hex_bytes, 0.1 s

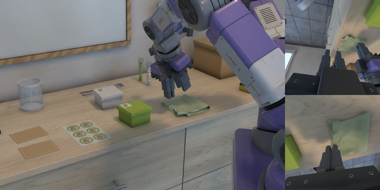R 98 511 1251, 15 98 11, 79 -18 59, 5. L 127 420 1104, 35 87 36, -59 -9 80, 16. Camera 581, 0 38 92, 100 -1 0

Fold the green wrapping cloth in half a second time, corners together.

7947F783D8AF7F47F3FFD7FF800801800800800D5A
